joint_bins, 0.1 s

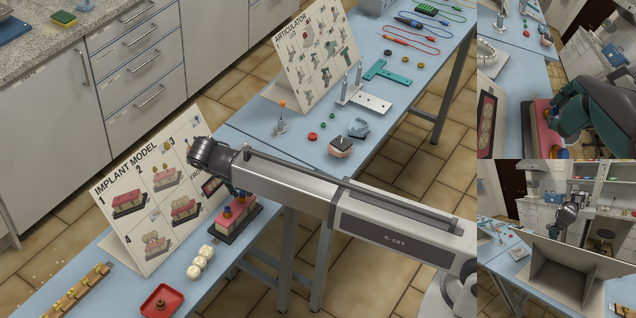R joints -5 89 243 -26 -115 133, 706 -29 976, 1 0 -100, -69 -72 -1, 20, tips 14 29 121, 24 62 122, 6 65 123, -7 28 65, -16 30 56. Torso joints 689. Base. Camera 118 890 2227, 38 -59 -71, -84 -54 -1

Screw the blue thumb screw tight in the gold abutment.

126 128 121 121 136 110 62 128 128 128 128 129 128 128 128 128 128 129 130 128 128 131 128 128 128 128
